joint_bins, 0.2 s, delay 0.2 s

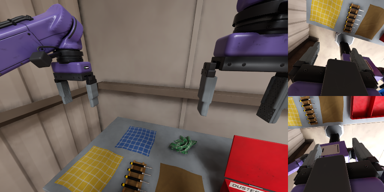R joints 170 16 55 68 52 -162 118, 343 -106 555, 0 0 -100, 0 -100 0, 94. L joints 169 37 44 75 35 -164 100, 401 294 512, 0 0 -100, 0 -100 0, 94. Torso joints 741. Base. Head 13 21. Camera 141 20 647, 91 20 -35, 22 -98 0

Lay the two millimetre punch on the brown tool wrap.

128 128 128 128 128 128 128 255 128 128 128 128 128 128 128 255 128 128 128 122 128 128
